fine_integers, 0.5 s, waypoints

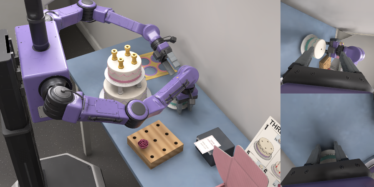R 628 -112 18, 0 0 -100, -100 -9 0, 43. L 624 36 142, 30 -84 -46, 2 -47 88, 85. Base. Camera 24 -1421 1474, 21 69 -69, 96 -28 1
62813,-11167,1833,-23198,21161,27,4290,62355,3622,14160,20464,2047,3003,8507,0,0,0

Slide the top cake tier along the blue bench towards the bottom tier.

62958,-12044,2815,-23191,21157,44,4286,62360,3628,14149,20464,2048,3002,8507,-2,0,-3
